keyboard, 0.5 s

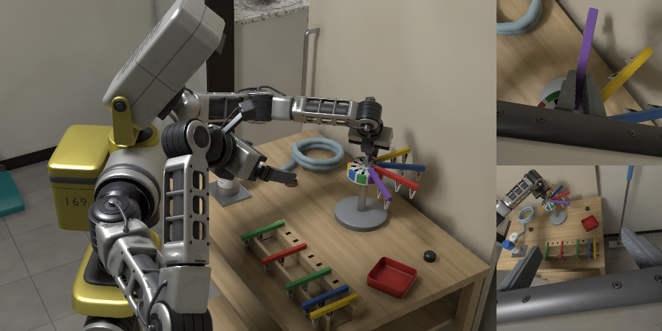R 38 690 1050, 63 55 55, 64 5 -77, 110. L 354 1053 1655, 20 85 50, 93 0 -36, 11. Base. Camera 1236, 0 55 83, 100 -1 0

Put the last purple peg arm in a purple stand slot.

L> r1 z15
